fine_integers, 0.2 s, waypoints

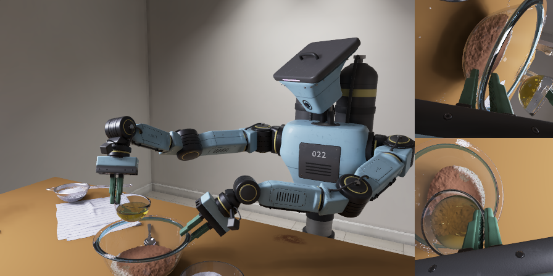R 634 -455 193, 37 18 -91, 52 -85 4, 4. L 569 -258 106, 44 -66 -61, 34 -51 79, 17. Camera 1324 209 563, -86 -46 -20, -47 88 0
63358,-45509,19344,-28824,-8296,-6386,443,56912,-25828,10564,21528,6571,3159,1716

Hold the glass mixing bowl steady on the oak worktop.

63440,-45425,19486,-28802,-8365,-6427,30,57083,-25676,10562,21369,6656,3208,0
